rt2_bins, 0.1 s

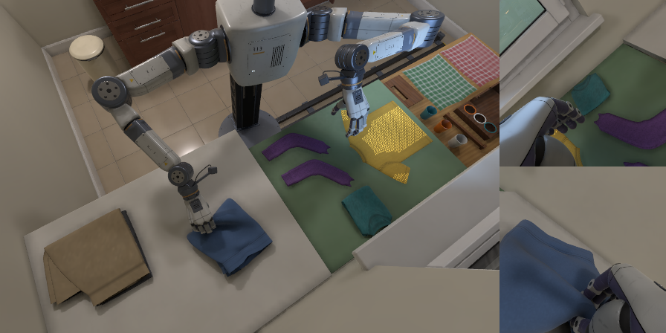R 614 -383 31, 36 5 -93, 92 12 36, 5, tips 15 39 124, 20 60 126, 4 58 125, -12 54 121, -28 53 109. L 454 164 213, 0 0 -100, -99 -14 0, 83, tips 15 2 125, 21 -96 125, 4 -96 125, -13 -96 122, -28 -97 106. Base. Camera 769 -309 914, -34 14 -93, 32 95 3

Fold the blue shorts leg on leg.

0 132 136 128 128 128 131 255 128 128 128 128 128 128 128 128 128 128 128 128 128 128 128 128 128 128 128 128 128 35 128 128 128 128 128 128 128 128 128 128 128 128 128 128 128 128 128 125
